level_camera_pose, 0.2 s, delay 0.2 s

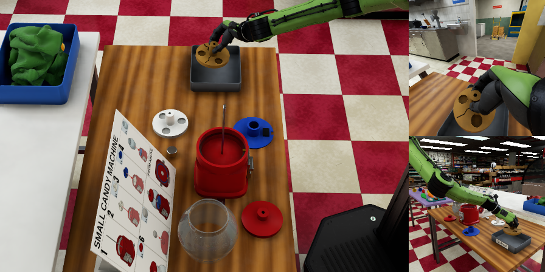R 45 1281 1452, -57 82 -6, -11 0 99, 21, tips 15 27 124, 24 62 126, 7 63 126, -10 43 55. Base. Camera 1406, 1 77 64, 100 -1 0
R511820613443582494489500599021t500500500i500500500m500500500r500500500 B500500500

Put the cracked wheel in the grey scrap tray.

R511822613443582492486500599006t502515496i498492497m500494498
